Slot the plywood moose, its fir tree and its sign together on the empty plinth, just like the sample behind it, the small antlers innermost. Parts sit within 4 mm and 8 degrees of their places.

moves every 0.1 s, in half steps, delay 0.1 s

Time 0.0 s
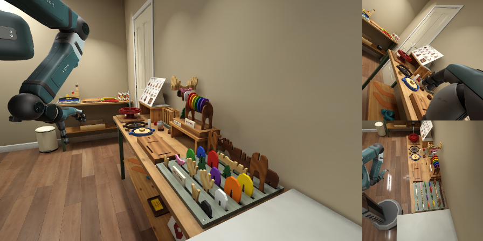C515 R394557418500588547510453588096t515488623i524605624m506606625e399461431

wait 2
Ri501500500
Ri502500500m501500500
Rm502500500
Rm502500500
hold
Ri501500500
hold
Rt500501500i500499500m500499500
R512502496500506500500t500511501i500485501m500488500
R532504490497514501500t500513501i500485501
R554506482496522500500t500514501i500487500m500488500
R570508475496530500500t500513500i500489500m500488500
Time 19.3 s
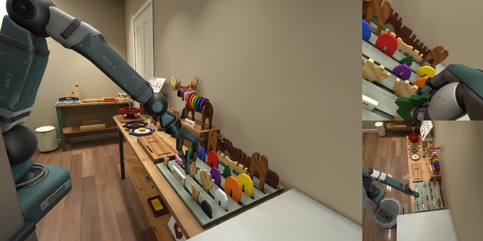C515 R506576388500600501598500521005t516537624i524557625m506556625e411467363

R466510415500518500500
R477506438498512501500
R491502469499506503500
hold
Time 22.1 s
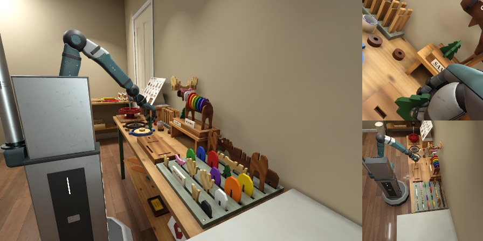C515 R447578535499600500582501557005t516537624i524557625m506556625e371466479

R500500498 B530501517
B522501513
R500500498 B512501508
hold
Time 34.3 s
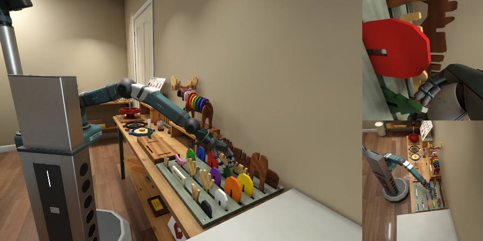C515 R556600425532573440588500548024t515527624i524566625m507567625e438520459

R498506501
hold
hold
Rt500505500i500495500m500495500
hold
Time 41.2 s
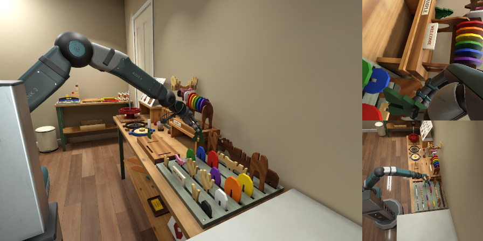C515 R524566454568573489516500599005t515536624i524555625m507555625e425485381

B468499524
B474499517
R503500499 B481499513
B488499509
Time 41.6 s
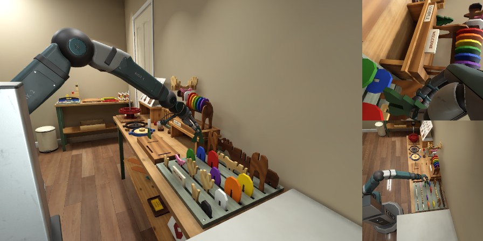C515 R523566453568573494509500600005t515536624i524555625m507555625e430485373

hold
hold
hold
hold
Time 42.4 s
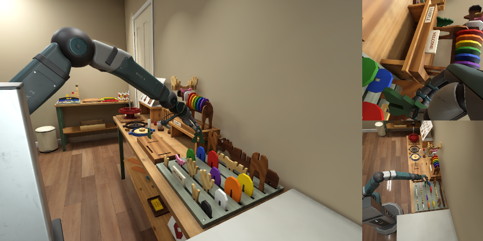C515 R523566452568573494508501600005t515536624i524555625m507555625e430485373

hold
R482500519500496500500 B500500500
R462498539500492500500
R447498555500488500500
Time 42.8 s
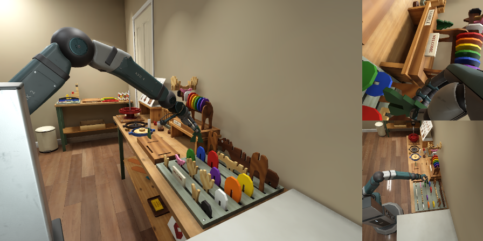C515 R519566457568573496505500600005t515536624i524555625m507555625e429485374

R437498564500486500500
R432498570500484500500
R430498572500484500500
R429498574500484500500
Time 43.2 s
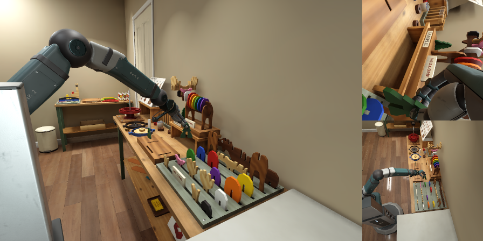C515 R505566471568573504494501600005t515536624i524555625m507555625e424486379

R428496575501484498500
R428496575501484498500
R427498573500484500500
R427498573500484500500
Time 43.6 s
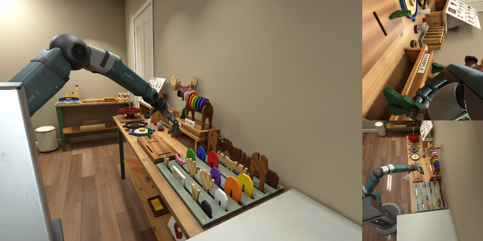C515 R490565487568572512481501598005t515536624i524555625m507555625e420488385

R429498574500484500500
R429498574500484500500
R430498572500486500500
R427498573503486499500
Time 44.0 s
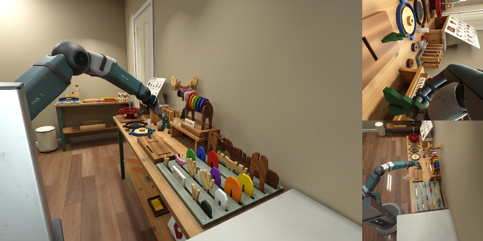C515 R475565503566572520470501595005t515536624i524555625m507555625e416493392

R427496573503486499500
R429496574500486500500
R429498574500486500500
R430498572501486498500
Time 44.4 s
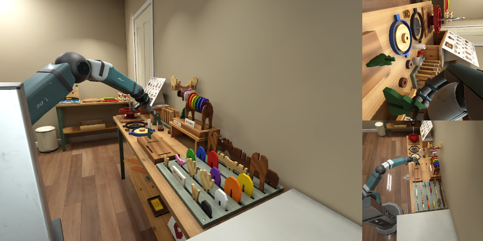C515 R460564520564572527460501592005t515536624i524555625m507555625e412500400

R431498570501488498500
R438498562502490501500
R448500551502492501500
R470498529
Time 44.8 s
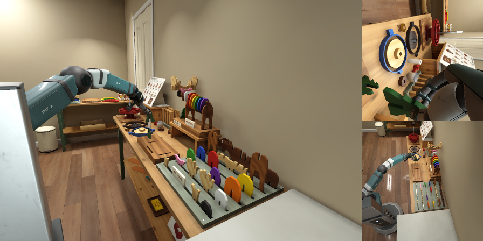C515 R447564533562572532453501588005t515536624i524555625m507555625e408511408

R488498510501498498500
hold
R500500500500500500500
R500500500
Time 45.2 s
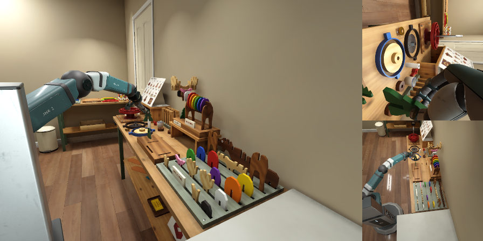C515 R446564535562572533452501588005t515536624i524555625m507555625e408512408

hold
hold
hold
R503522499
R504542500
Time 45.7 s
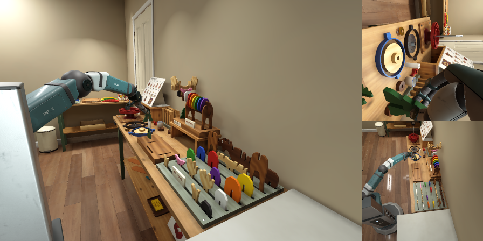C515 R446565534562572533452501588005t515536624i524555625m507555625e408512409

R506550500
R504544500
R503524499500500500500
R500508500
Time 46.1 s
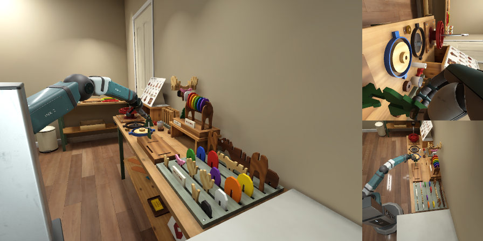C515 R447574535562572532453501588005t515536624i524555625m507555625e408515410

hold
hold
R500504500499500502500
R500508500
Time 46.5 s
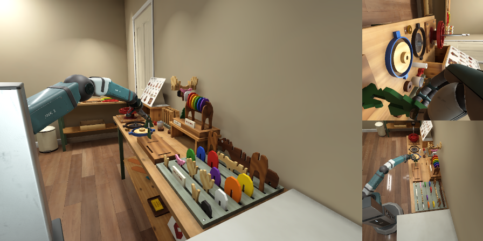C515 R447575535562572532453501588005t515536624i524555625m507555625e408516410

R500512500
R500514500
R500514500500500500500
R500514500
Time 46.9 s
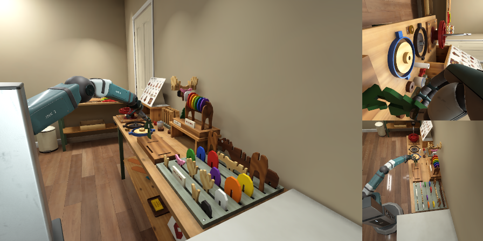C515 R447578535561572532453501588005t515536624i524555625m507555625e409517411

R500520500
R500526500
R500528500
R500526500
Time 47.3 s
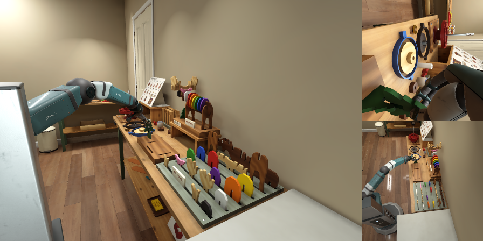C515 R447583535561572532453501588005t515536624i524555625m507555625e409519411

R500520500
R500514500
R500512500
R498512499
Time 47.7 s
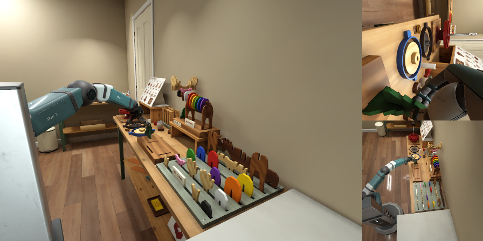C515 R447587535561572532453501588005t515536624i524555625m507555625e409521412

hold
hold
hold
Rt500505499i499497499m500498499
Rt500501500i500499500m500499500
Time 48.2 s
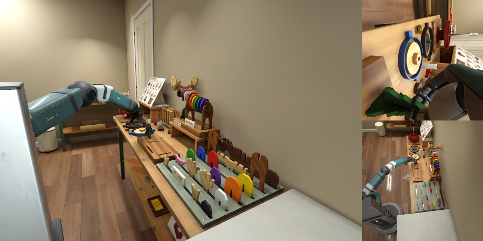C515 R447587535561572532453501588005t515535624i524555625m507555625e409521412

Rt500498500i500502500m500502500
Rt500496500i500504500m500504500
Ri500504500m500504500
Rt500498500i500504500m500505500
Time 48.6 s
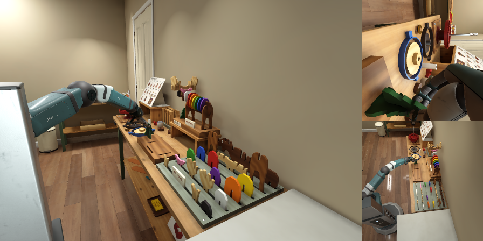C515 R447587535561572532453501588011t515532624i524558625m507558626e409521412

Rt500501500i500503500
Rt500501500
hold
hold
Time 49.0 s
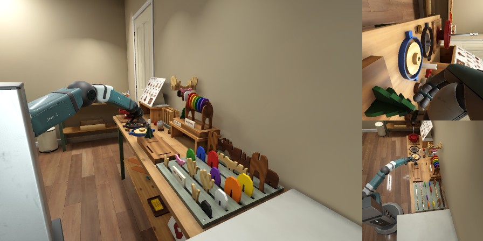C515 R447587535561572532453501588015t515532624i524562625m507562626e409521412

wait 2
R501488498t500495500i500505500m500504500
R501466496
R510454478499506504500
R524456449498512510500i500501500
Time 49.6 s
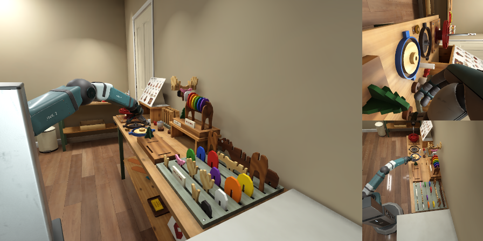C515 R448582533561573531454501589023t515528624i524566625m507566626e409516410

R535470426498518516500
R539488414497522518500
R544502408497524518500
R546506406499526519500
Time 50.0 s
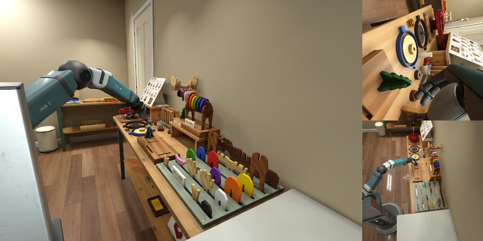C515 R455578514556580521469497595024t515527624i524566625m507566626e411500400

R546508406499526519500
R546510406497526518500
R546510406497528518500
R546508406500528517500
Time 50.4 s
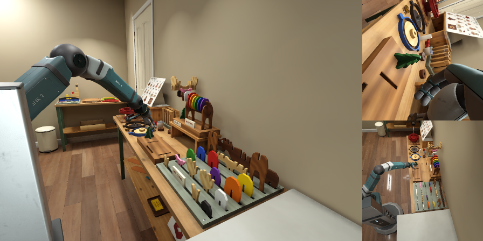C515 R465581494547588510490494599024t515527624i524566625m507566626e414491390

R546508406500528517500
R547508405500530517500
R547508405500530517500
R547510405500532517500
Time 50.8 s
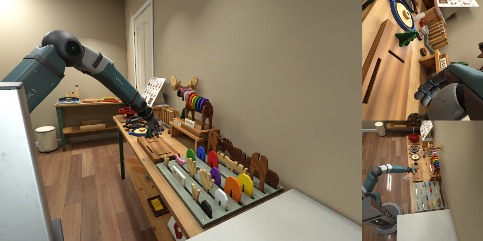C515 R474583473537593501513494599024t515527624i524566625m507566626e417484381

R546510406502532516500
R546508406502532516500
R546508406502532516500
R548508409503532514500
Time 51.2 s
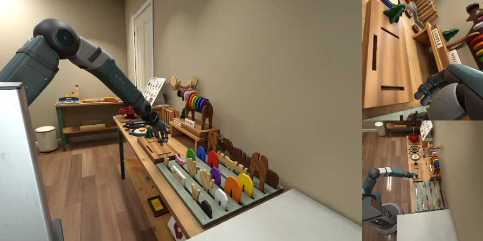C515 R483585452524597496538494593024t515527624i524566625m507566626e419480373

R545510410503532514500
R545508410503534514500
R542508411503534514500
R542508413504532512500
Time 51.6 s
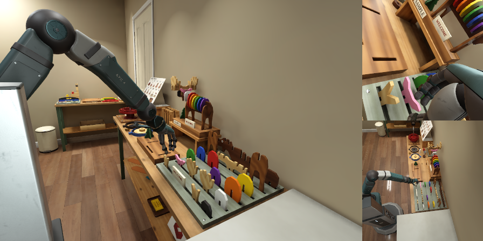C515 R491587434513599494560497580024t515527624i524566625m507566626e422477366

R540508419502530511500
R533508429503526510500
R525504452502518505500
R514502475501508503500
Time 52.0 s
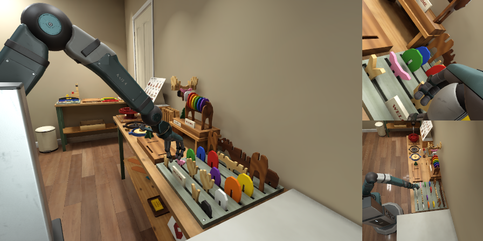C515 R497589419505600495574500567024t515527624i524566625m507566626e424476361

hold
hold
R500500500500500500500
B504500495
B516500481
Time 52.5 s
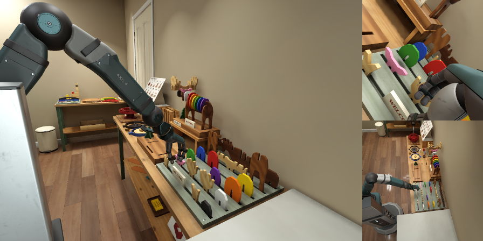C515 R498589418504600495575500566024t515527624i524566625m507566626e424476361

R500500500 B532499464
B545498450
B551498444
B548498447
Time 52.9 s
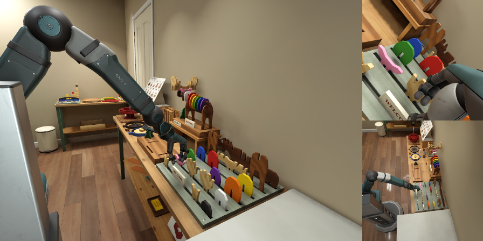C515 R500589418504600495583500556024t515527624i524566625m507566626e419476371

R502500498 B538498457
B523499473
R500498498
hold
